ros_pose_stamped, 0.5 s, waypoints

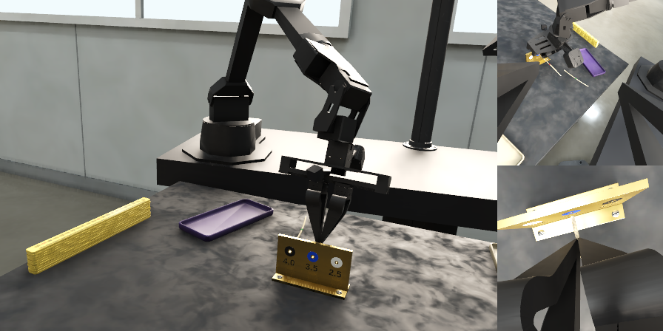R 497 -197 855, 30 -8 -95, -16 -99 3, 1. L 283 39 1107, 38 -85 -37, -91 -42 3, 66. Camera 1075 -161 1130, -93 -23 -29, -26 97 4
right_pose: {position: {x: 0.4968, y: -0.1972, z: 0.8547}, orientation: {x: 0.985, y: -0.076, z: 0.155, w: 0.027}}
right_gripper: {position: 0.0005}
left_pose: {position: {x: 0.2834, y: 0.0393, z: 1.1071}, orientation: {x: 0.702, y: -0.436, z: 0.467, w: 0.314}}
left_gripper: {position: 0.0660}

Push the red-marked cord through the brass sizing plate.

right_pose: {position: {x: 0.5032, y: -0.1980, z: 0.8545}, orientation: {x: 0.985, y: -0.078, z: 0.154, w: 0.025}}
right_gripper: {position: 0.0000}
left_pose: {position: {x: 0.2833, y: 0.0394, z: 1.1069}, orientation: {x: 0.702, y: -0.436, z: 0.467, w: 0.314}}
